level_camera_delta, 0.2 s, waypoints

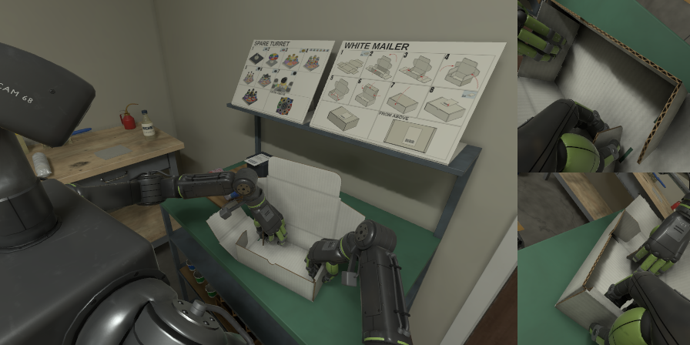R 164 581 470, 9 99 10, -82 2 57, 11, tips 20 38 123, 23 65 127, 5 65 125, -14 64 123, -21 38 53. L 12 587 646, -6 88 47, -74 -36 57, 19, tips 28 -48 121, 24 -59 123, 5 -103 126, -12 -107 122, -26 -83 109. Base. Camera 1501, -1 48 88, 100 1 0

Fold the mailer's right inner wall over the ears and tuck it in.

R500512499495501503489t500516494i499495499m500495498r500497500l500500502 L495516503501500506485t494476486i497518492m506497501r500500500l499500500 B500500500
